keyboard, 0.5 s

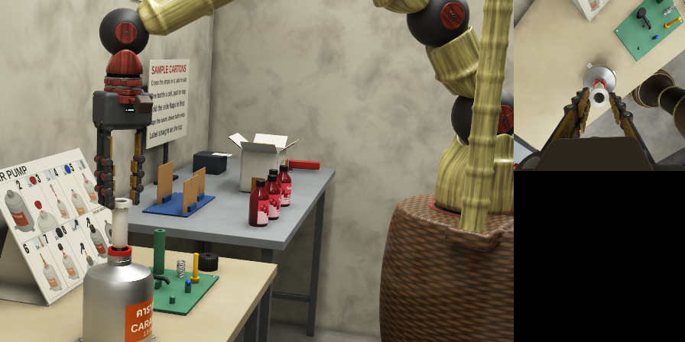R -222 270 1185, 0 100 0, 79 0 61, 40. Camera 1297, 1 18 98, 100 -6 0

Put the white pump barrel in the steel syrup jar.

> d1 f16 x6
